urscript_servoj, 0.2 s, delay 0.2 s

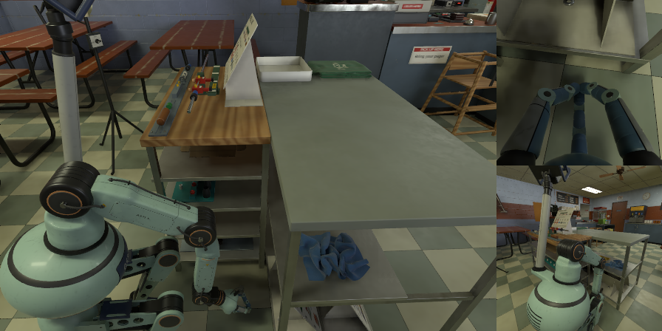R joints 5 101 76 -2 -58 121, 458 -46 140, 73 -4 -69, -39 -85 -36, 0, tips 0 -7 146, 6 5 147, -7 4 147. Torso joints 8. Base. Camera 310 -688 1332, 19 80 -56, 97 -24 0
servoj([0.0866, 1.7693, 1.3304, -0.0379, -1.0156, 2.1097])
rq_move(255)
set_thumb([0.000, -0.007, 0.146])
set_index([0.006, 0.005, 0.147])
set_middle([-0.007, 0.004, 0.147])
set_torso([0.008])
set_base([0.000, 0.000, 0.0000])

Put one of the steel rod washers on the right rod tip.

set_thumb([0.000, -0.003, 0.145])
set_index([0.001, 0.003, 0.145])
set_middle([-0.002, 0.001, 0.145])
set_base([0.102, -0.013, 0.0457])
